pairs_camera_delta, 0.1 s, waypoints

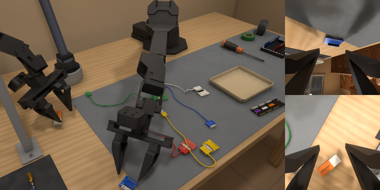R -225 52 676, 37 80 48, -36 60 -72, 48. L -29 174 535, -26 96 -11, 93 22 -31, 48. Camera 498, -1 -79 -61

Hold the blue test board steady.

R: position x=+0 y=+0 z=+0 rotation rx=+0.0 ry=-0.6 rz=-0.7 grip=-1 | L: position x=+1 y=+9 z=+7 rotation rx=+0.9 ry=+0.5 rz=-0.2
